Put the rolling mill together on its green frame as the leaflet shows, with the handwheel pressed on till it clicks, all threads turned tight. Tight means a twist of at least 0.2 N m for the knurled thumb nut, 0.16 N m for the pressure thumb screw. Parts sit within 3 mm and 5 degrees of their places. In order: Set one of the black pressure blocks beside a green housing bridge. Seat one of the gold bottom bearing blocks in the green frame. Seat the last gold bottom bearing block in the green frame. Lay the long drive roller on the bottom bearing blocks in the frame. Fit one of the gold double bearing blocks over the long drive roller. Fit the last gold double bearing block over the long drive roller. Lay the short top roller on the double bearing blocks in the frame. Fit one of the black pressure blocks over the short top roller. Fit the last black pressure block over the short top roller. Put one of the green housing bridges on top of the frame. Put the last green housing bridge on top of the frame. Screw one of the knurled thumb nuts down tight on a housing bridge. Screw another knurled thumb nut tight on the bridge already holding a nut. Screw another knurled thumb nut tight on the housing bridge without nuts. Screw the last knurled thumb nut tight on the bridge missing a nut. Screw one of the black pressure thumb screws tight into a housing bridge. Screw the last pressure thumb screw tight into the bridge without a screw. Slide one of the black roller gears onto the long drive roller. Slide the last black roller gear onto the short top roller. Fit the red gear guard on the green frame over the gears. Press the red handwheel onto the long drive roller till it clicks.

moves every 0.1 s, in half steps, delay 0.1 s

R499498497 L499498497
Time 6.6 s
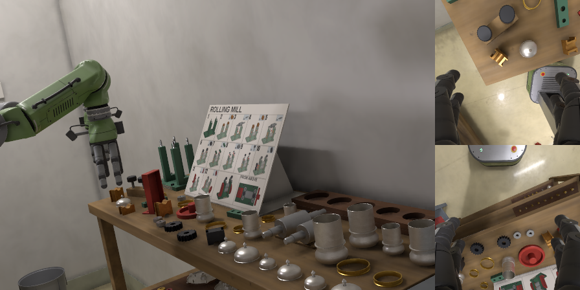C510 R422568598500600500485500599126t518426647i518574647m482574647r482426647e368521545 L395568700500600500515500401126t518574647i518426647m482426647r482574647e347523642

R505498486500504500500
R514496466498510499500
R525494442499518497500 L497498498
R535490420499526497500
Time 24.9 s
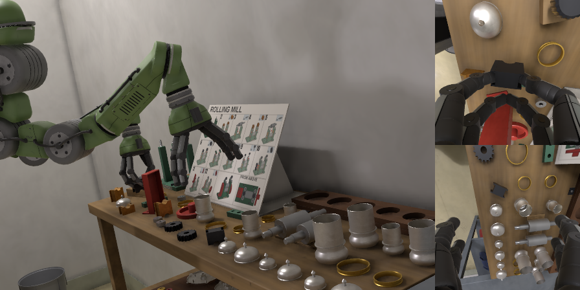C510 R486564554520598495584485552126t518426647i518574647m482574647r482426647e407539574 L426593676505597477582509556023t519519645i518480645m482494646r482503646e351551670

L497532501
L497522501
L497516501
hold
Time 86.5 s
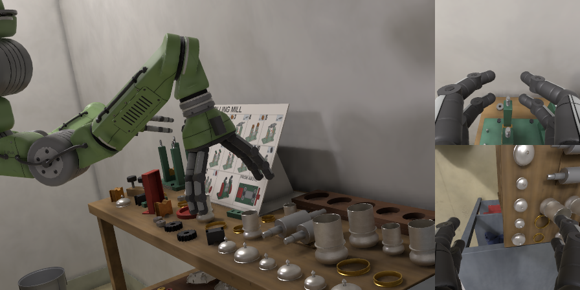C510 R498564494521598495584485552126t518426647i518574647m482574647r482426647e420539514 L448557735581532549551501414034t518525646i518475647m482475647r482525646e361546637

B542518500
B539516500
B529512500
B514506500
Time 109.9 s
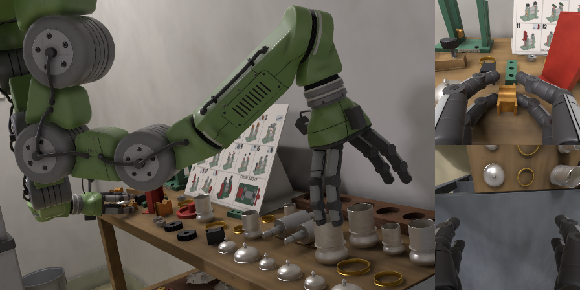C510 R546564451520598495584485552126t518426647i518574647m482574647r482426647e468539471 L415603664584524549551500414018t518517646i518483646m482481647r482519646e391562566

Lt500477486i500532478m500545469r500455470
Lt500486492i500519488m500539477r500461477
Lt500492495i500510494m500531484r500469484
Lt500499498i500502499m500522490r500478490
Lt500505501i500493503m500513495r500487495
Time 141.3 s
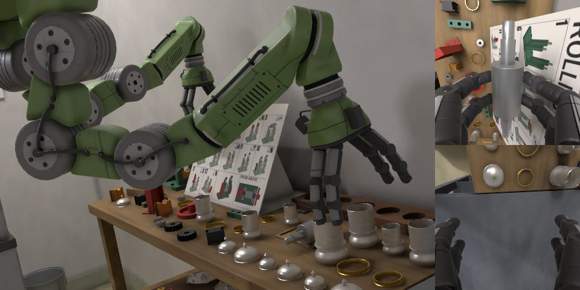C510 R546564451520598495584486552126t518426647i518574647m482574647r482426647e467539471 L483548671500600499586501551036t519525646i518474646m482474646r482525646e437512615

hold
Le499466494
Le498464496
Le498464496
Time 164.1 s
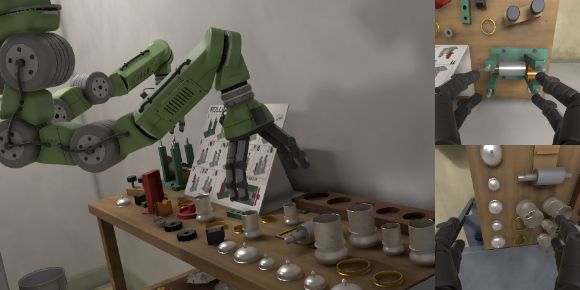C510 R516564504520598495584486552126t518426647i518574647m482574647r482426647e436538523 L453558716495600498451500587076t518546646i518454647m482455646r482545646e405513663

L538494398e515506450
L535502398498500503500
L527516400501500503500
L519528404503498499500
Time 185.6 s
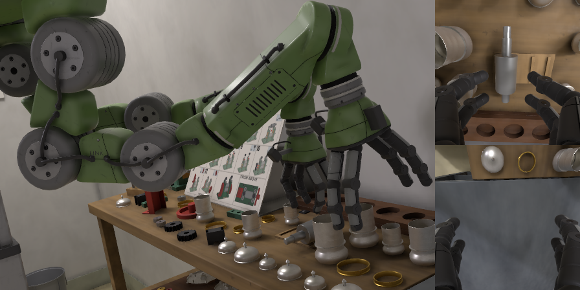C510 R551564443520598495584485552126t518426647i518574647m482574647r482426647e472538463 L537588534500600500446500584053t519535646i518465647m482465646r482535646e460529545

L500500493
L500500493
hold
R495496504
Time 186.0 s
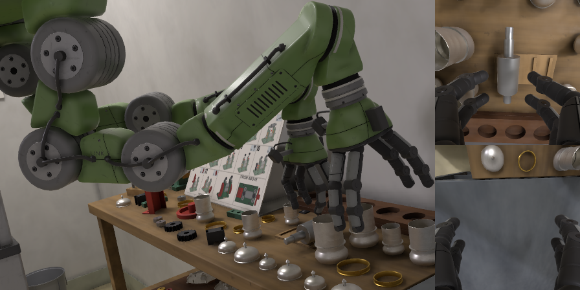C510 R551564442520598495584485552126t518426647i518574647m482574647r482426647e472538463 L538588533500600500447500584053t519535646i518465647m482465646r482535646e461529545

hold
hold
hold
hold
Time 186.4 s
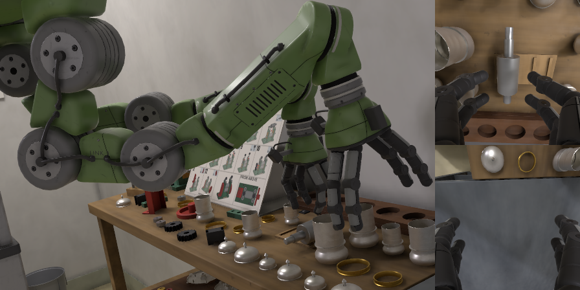C510 R551564443520598495584485552126t518426647i518574647m482574647r482426647e472538463 L538588533500600500446500584053t519535646i518465647m482465646r482535646e461529545

hold
L496500502
hold
hold
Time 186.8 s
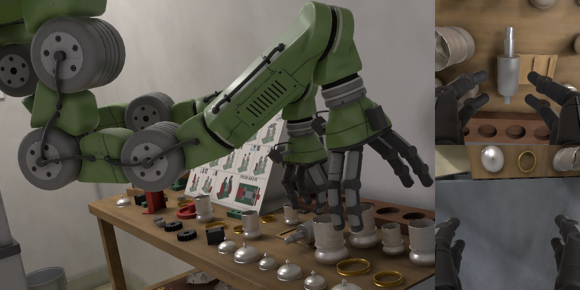C510 R551564443520598495584485552126t518426647i518574647m482574647r482426647e472538463 L538589533500600500447500584053t519535646i518465647m482465646r482535646e461529545

hold
L497518501e503496499
L499538502
L496548502
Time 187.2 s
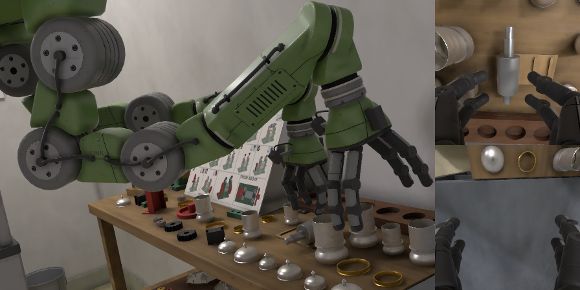C510 R551564443520598495584485552126t518426647i518574647m482574647r482426647e472537463 L538590533500600500446500584053t519535646i518465647m482465646r482535646e461529545

L496546502
L497536501
L497524501t500498500i500503500m500502500r500498500
L497512501t500496500i500505500m500504500r500496500
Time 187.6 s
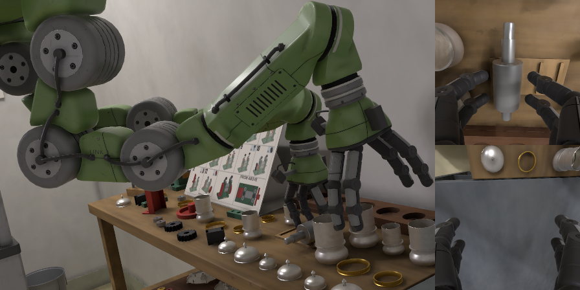C510 R551564443520598495584485552126t518426647i518574647m482574647r482426647e472537463 L538600534500600500446500584053t519535646i518465647m482465646r482535646e461532545

L497502501500502500500i500505500m500504500r500496500
Lt500496500i500505500m500505500r500496500
L497498501500500500500t500496500i500505500m500504500r500496500
Lt500496500i500505500m500504500r500496500
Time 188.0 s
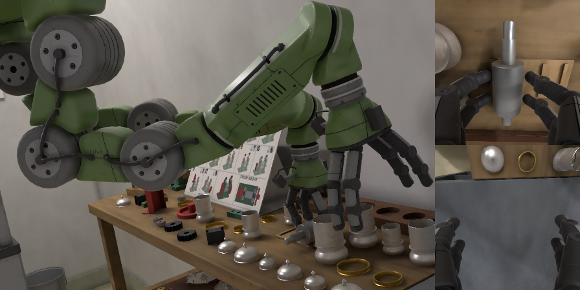C510 R551564443520598495584485552126t518426647i518574647m482574647r482426647e472537463 L538602534500600500447500585044t519531646i518470647m482469646r482531646e461533545

Lt500496500i500501500m500504500r500496500
Lt500501500m500504500r500501500
Lt500494499i500511497m500509498r500491498
Lt500479493i500532488m500529489r500471489
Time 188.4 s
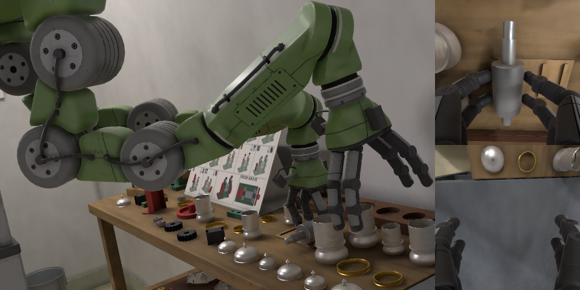C510 R551564443520598495584485552126t518426647i518574647m482574647r482426647e472537463 L538602534500600500447500585041t519529646i518472647m482472646r482529646e461533545

Lt500466485i500546475m500544477r500454476
Lt500464482i500549471m500547473r500451472
L497494501
L497484501
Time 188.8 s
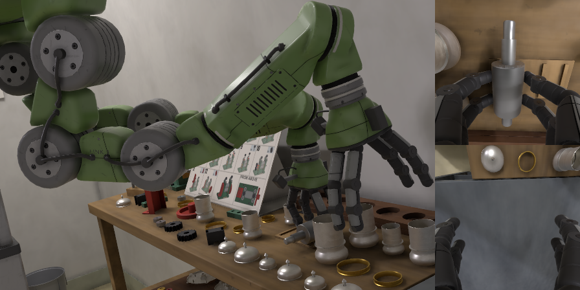C510 R551564443520598495584485552126t518426647i518574647m482574647r482426647e472537463 L538602534499600500447499585036t519526646i518474646m482474646r482526646e461533545

L497470501r500453473
L498450499
L497436501
L497430501
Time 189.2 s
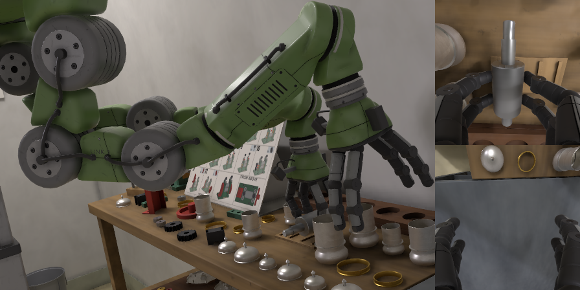C510 R551564443520598495584486552126t518426647i518574647m482574647r482426647e472537463 L538596533500600500447500585036t519526646i518474646m482474646r482526646e461531545

L497438501
L497460501
hold
hold
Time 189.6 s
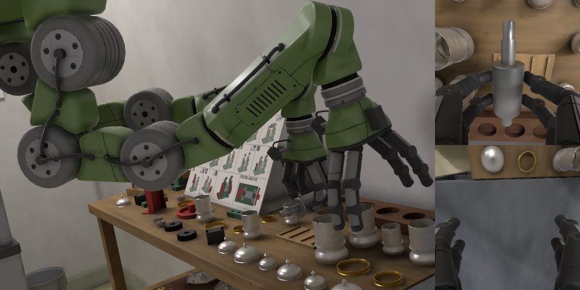C510 R551564443520598495584485552126t518426647i518574647m482574647r482426647e472537463 L537587534500600500447500585036t519526646i518474646m482474646r482526646e461527545

hold
L490484522500506500500
L478476546500514500500
L468470572500524500500
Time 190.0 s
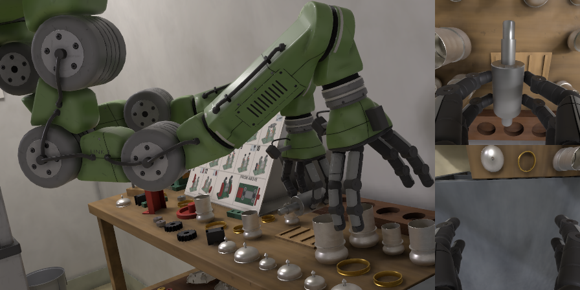C510 R551564443520598495584486552126t518426647i518574647m482574647r482426647e472537463 L537586536500600500450499586036t519526645i518474646m482474646r482526646e460527546

L461468589498530499500
L457466599500532500500
L457464599502532501500
L458464597502534501500
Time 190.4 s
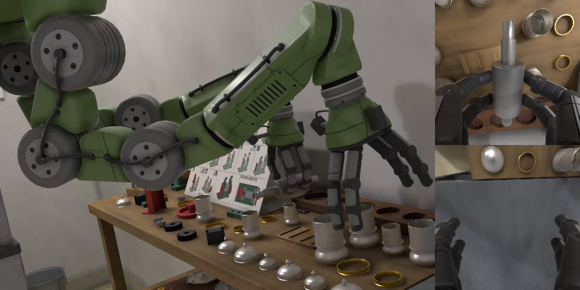C510 R551564443520598495584486552126t518426647i518574647m482574647r482426647e472537463 L529581555500600500469500595036t519526645i518474646m482474646r482526646e453529554

L460464598500534500500
L459466600499532502500
L456464601501532503500
L456464601502534501500
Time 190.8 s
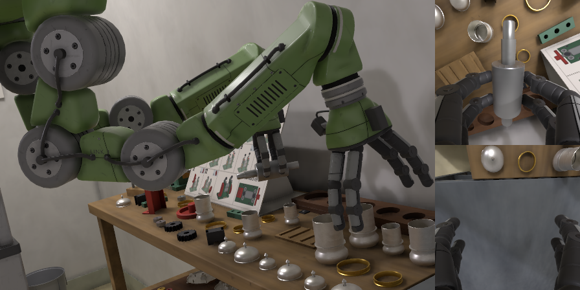C510 R551564443520598495584486552126t518426647i518574647m482574647r482426647e472537463 L521574576500600499493501600036t519526645i518474646m482474646r482526646e447530562

L456464601502534501500
L457464599500532500500e486480539
L457464599500532500500e486472539
L457466599502534501500e491472542
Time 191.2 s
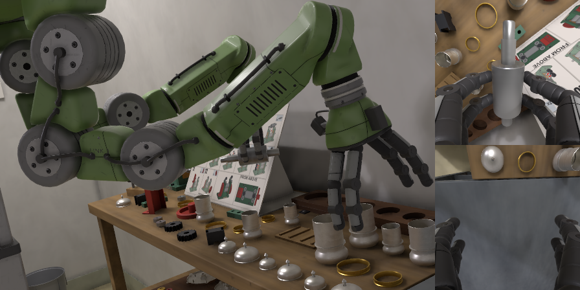C510 R551564443520598495584486552126t518426647i518574647m482574647r482426647e472537463 L512568598501600499518501598036t519526645i518474646m482474646r482526646e443528570

Re500502500 L458466597502534501500e492470540
L458464597500532500500
L458462597501532498500
L458464597503532499500
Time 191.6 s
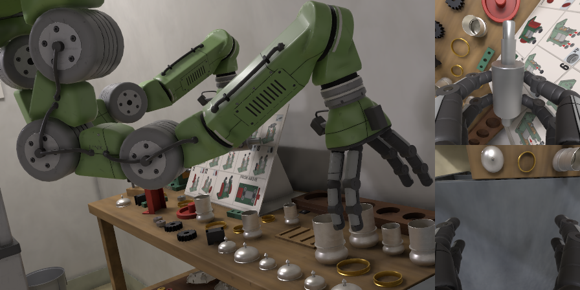C510 R551564443520598495584485552126t518426647i518574647m482574647r482426647e471537463 L504562619500600499542501591036t519526645i518474646m482474646r482526646e440522579

L459464596503532499500
L457464594500532500500
L456462596500532500500
L457462594503532499500
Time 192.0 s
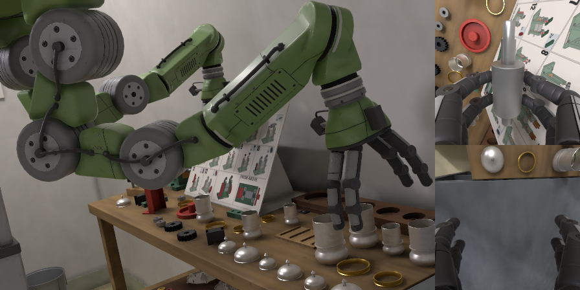C510 R551564443520598495584485552126t518426647i518574647m482574647r482426647e471537463 L495556640500600498563501578036t519526645i518474646m482474646r482526646e440518591

L459464593503532499500
L459464593503532499500
Re503502499 L461462589501530498500e497462558
L468468572501526498500e498466549
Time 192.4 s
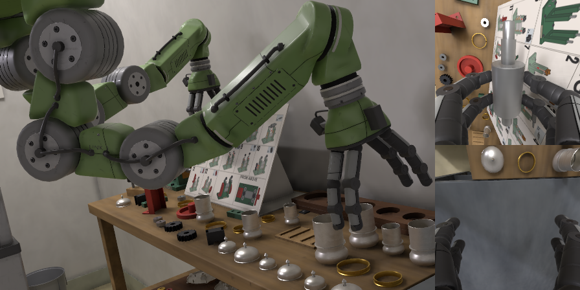C510 R551564443520598495584485552126t518426647i518574647m482574647r482426647e471537463 L487550661500600498580501560036t519526645i518474646m482474646r482526646e440513604

L476474554503518499500e497478537
L486482527503510499500e499490519
Le499496504
hold
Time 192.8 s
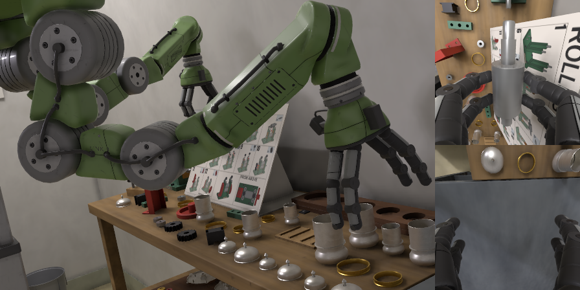C510 R551564444520598495584485552126t518426647i518574647m482574647r482426647e472537463 L483547672500600498587501550036t519526645i518474646m482474646r482526646e439507612

hold
L499490494503500499500
hold
B500503500
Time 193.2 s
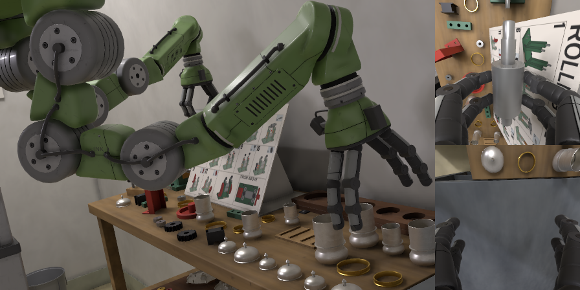C510 R551564443520598495584486552126t518426647i518574647m482574647r482426647e472537463 L483547671500600499587500550036t519526645i518474646m482474646r482526646e439508612

B500511500
B500522500
B500534500
B500544500
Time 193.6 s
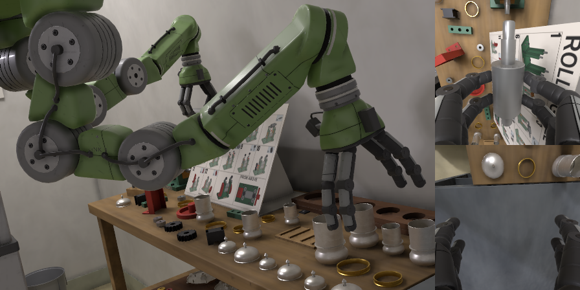C510 R549565447520598495584486552126t518426647i518574647m482574647r482426647e469537467 L481546675500600500587500550036t519526645i518474646m482474646r482526646e437508616

B500551500
B500556500
B500559500
B499559500
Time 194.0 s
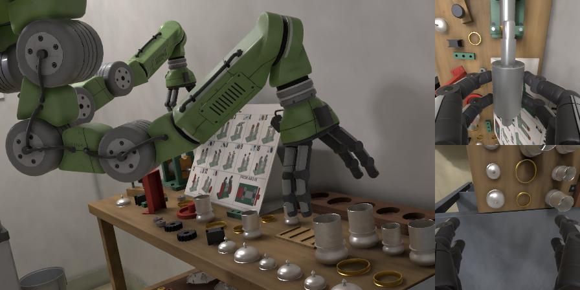C510 R536564468520598494584486552126t518426647i518574647m482574647r482426647e458537485 L468547697501600499586500550036t519526645i518474646m482474646r482526646e426508634

B499555500
B500550500
B500543500
B500534500
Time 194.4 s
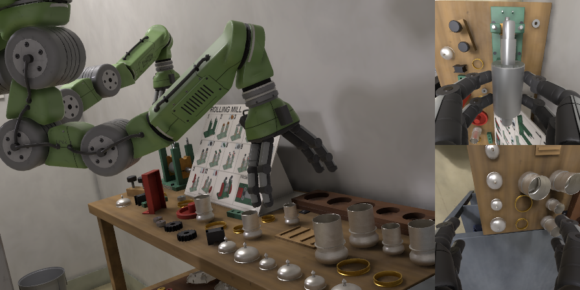C510 R524563488520598494584485552126t518426647i518574647m482574647r482426647e446537506 L456547716501600499586500550036t519526645i518474646m482474646r482526646e414508654

B500523500
B500512500
hold
hold
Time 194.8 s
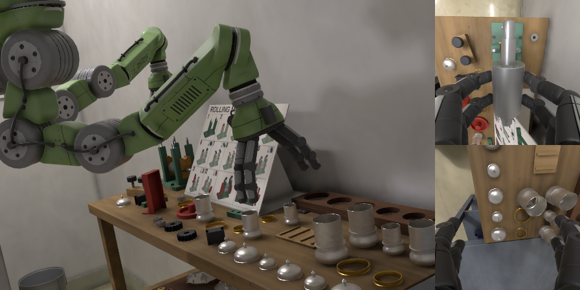C510 R520563496520598494584486552126t518426647i518574647m482574647r482426647e441537515 L452547724501600499587500550036t519526645i518474646m482474646r482526646e408508664

hold
hold
hold
Lt499466484i501549471m501547472r501453473
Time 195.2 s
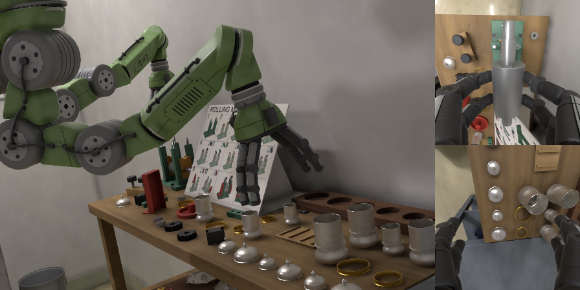C510 R520564495520598495584485552126t518426647i518574647m482574647r482426647e441537515 L452547723500600500587500550036t519526645i518474646m482474646r482526646e408508664

hold
hold
hold
L500510490
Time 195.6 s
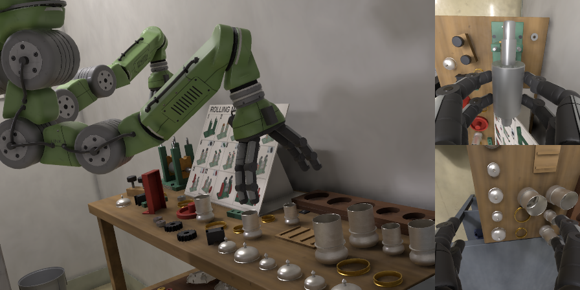C510 R520564495520598494584486552126t518426647i518574647m482574647r482426647e441537515 L452547723501600499586500550036t518526646i518474646m482474646r482526646e408508664

L500534490e500526493
L501558488e500536490
L502564489
L500564490
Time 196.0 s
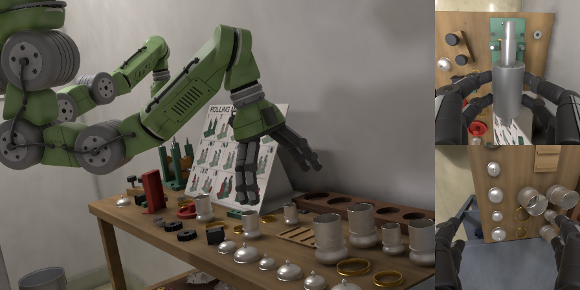C510 R520564495520598495584486552126t518426647i518574647m482574647r482426647e441538515 L453557722500600499587500550036t518526646i518474646m482474646r482526646e408514662

L499552494
L499548494
L499544494
L498534496
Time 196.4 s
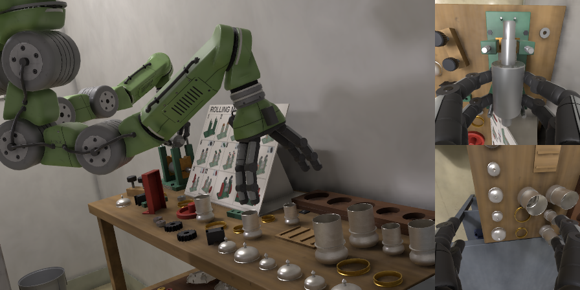C510 R520564495520598495584486552126t518426647i518574647m482574647r482426647e441538515 L453571721500600499587500550036t518526646i518474646m482474646r482526646e407523661

L498522496
L498508496
hold
hold
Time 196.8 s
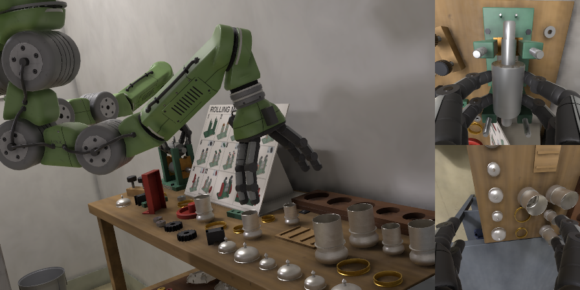C510 R520564495520598495584486552126t518426647i518574647m482574647r482426647e441538515 L453576721500600499587500550036t518526646i518474646m482474646r482526646e407528660

hold
hold
hold
L498490496
L499488494
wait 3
L496492499502498501500
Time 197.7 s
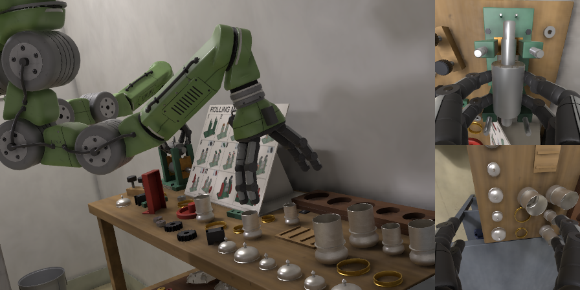C510 R520564495520598495584486552126t518426647i518574647m482574647r482426647e441538515 L453576721500600500586500550036t518526646i518474646m482474646r482526646e407528660

L494494501
L496494502
hold
L497492498
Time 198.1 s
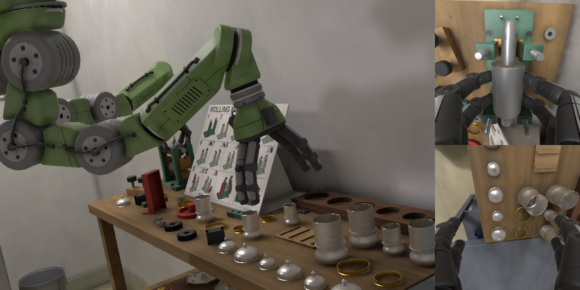C510 R520564495520598495584486552126t518426647i518574647m482574647r482426647e441538515 L452576722500600500586500551036t518526646i518474646m482474646r482526646e407528660

hold
hold
L498492496502500501500
L497494498
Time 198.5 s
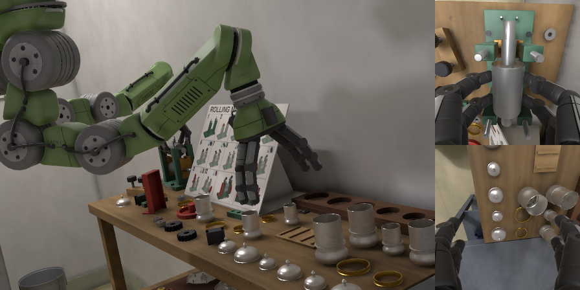C510 R520564495520598495584486552126t518426647i518574647m482574647r482426647e441538515 L452577722500600500586500551036t518526646i518474646m482474646r482526646e407528660

hold
hold
hold
L499494497
L498500499501498498500
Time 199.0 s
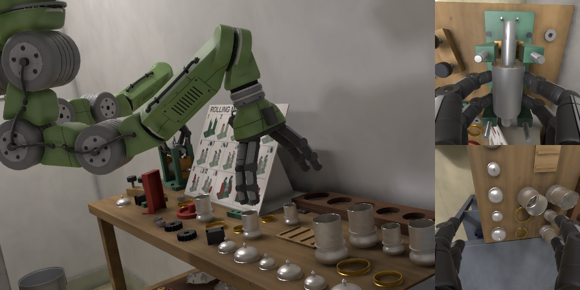C510 R520564495520598495584486552126t518426647i518574647m482574647r482426647e441538515 L452577722499600500586500551036t518526646i518474646m482474646r482526646e407528660

L498504499
L498502496
L498496496
hold
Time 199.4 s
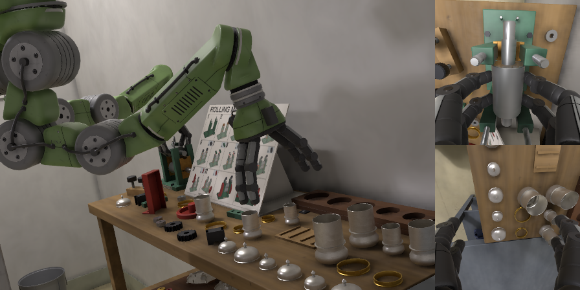C510 R520564495520598495584486552126t518426647i518574647m482574647r482426647e441538515 L452579722500600501586500552036t518526646i518474646m482474646r482526646e406529660

hold
L499498497
L499506497500502500500
L498508496
L498502496
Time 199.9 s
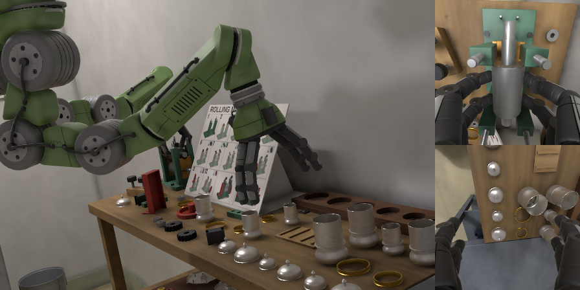C510 R520564495520598495584486552126t518426647i518574647m482574647r482426647e441538515 L452581722500600500586500551036t518526646i518474646m482474646r482526646e406530660

L498498496
hold
hold
hold
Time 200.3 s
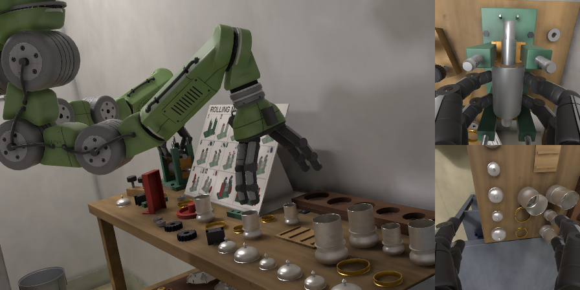C510 R520564495520598495584485552126t518426647i518574647m482574647r482426647e441538515 L452582722500600500586500551036t518526646i518474646m482474646r482526646e406531660

L499500497t500473489i500539482m500538482r500462483
L498500496500502500500t500491497i500515496m500514496r500486496
Lt500501500i500500501m500500501r500500501
L498500496500500500500t500501500i500499500m500499500r500501500
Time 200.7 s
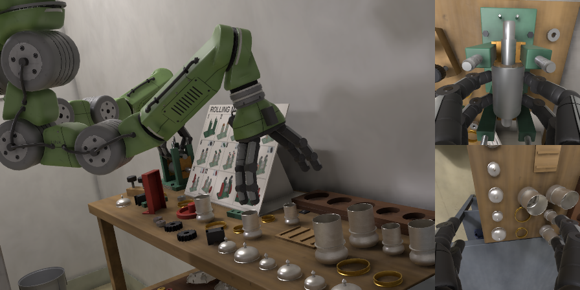C510 R520564495520598495584485552126t518426647i518574647m482574647r482426647e441538515 L452582722500600501586500551037t519526646i518474646m482474646r482527646e406530660

Lt500501500i500499500m500499500r500501500
L499498497t500501499i500499499m500498499r500501499
L498478499t500505500i500494500m500495500r500504500
L498452499t500506500i500493499m500494500r500505500
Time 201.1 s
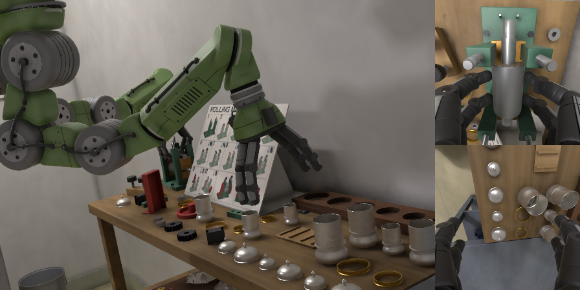C510 R520564495520598495584486552126t518426647i518574647m482574647r482426647e441538515 L452582722500600500586500551043t519529645i518471647m482471646r482530646e406531660

L497428498t500504501i500495500m500496501
L497416498t500498501i500504500m500503501r500498501
L498408499t500496501i500505501r500496501
L498406499t500496500i500505500m500505500
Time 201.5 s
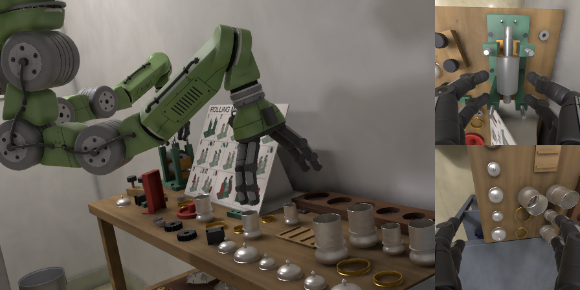C510 R520564495520598495584485552126t518426647i518574647m482574647r482426647e441538515 L452566722500600501586499551049t519532646i518468646m482468647r482532647e407523661

L501412496t500495500i500505500m500505500r500495500
L503424492499498502500i500506499m500506499r500494499
L513440477499494502500t500487497i500518495m500519495r500481495
L523454460500492500500t500498499i500503499m500503499r500497499
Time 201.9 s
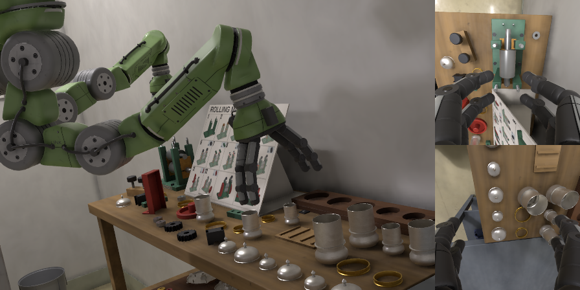C510 R520564495520598495584485552126t518426647i518574647m482574647r482426647e441538515 L453549721500600501586500552036t519527646i518475646m482475646r482526646e408510662

L537470438500488500500t500502501i500496501m500496501r500504501
L550484420500482500500
L555492409500480500500
L553496408498480499500e518496452
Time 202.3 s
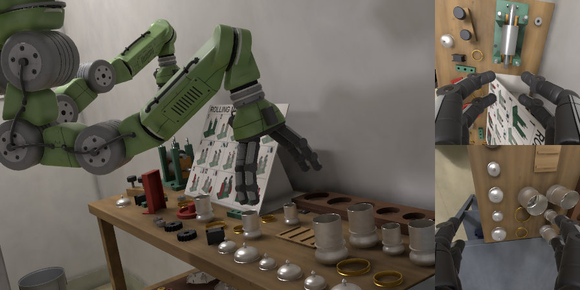C510 R520564495520598495584486552126t518426647i518574647m482574647r482426647e441538515 L462544707500600502579499561035t519526647i518475646m482476646r482525646e411505654

L551500407497480501500m500499500e519504455
L547500406497480501500e519504455
L544500404497480501500e515504452
L540500402498480499500e513502453
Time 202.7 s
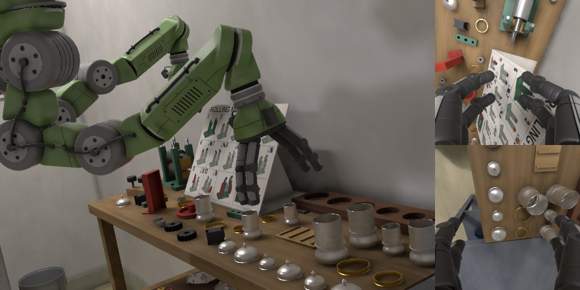C510 R520564495520598495584486552126t518426647i518574647m482574647r482426647e441538515 L473543686500600501569499572036t519526647i518474646m482474647r482526646e414505643

L536500401500480500500e513504453
L534498400499480502500e512502455
L531498398497480501500e509500455
L528498398498480499500e507502454
